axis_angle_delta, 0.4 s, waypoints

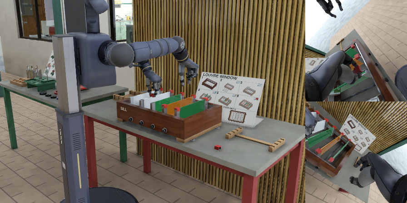R 341 -421 331, 0 0 -100, 96 30 0, 20, tips 15 22 124, 15 71 125, 7 44 74, -10 41 65, -21 39 59. L 330 -135 210, 0 1 -100, -24 97 1, 8, tips 16 -31 124, 15 -62 125, 7 -45 63, -10 -43 56, -22 -41 51. Base. Camera -621 -1609 683, 52 81 -28, 84 -54 -1

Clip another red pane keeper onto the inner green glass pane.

right position: 0.0 0.0 0.0; gripper: 2.0; thumb: 0.0 0.0 0.0; middle: 0.0 -0.1 -0.1; ring: 0.0 0.0 0.0; little: 0.0 0.1 0.0
left position: 0.1 0.0 -3.5; rotation: -0.67 0.64 -0.37 1.2; gripper: 0.0; thumb: 0.4 -3.4 -1.5; index: 0.7 3.3 -1.7; middle: 0.0 0.0 0.0; ring: 0.0 0.0 -0.1; little: 0.1 0.1 0.0
base: 0.0 0.0 0.0
